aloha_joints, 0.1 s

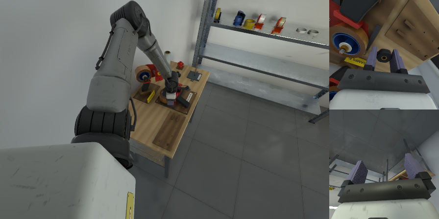R joints 101 34 -94 86 -80 87 -47, 596 -165 423, 7 10 -99, -98 -16 -8, 94. L joints -15 106 -45 104 -85 28 0, 242 617 120, 0 0 -100, -12 -99 0, 34. Torso joints 499. Base. Head 86 54. Camera 165 73 788, 4 58 -81, 100 -7 0
[-0.262, 1.845, -0.790, 1.816, -1.477, 0.490, -0.009, 0.36, 1.771, 0.596, -1.634, 1.507, -1.402, 1.514, -0.827, 1.00, 0.499, 0.000, 0.000, 0.000, 1.500, 0.949]

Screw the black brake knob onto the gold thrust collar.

[-0.242, 1.849, -0.817, 1.770, -1.380, 0.491, 0.039, 0.01, 1.771, 0.596, -1.635, 1.506, -1.402, 1.514, -0.827, 1.00, 0.499, 0.000, 0.000, 0.000, 1.499, 0.949]
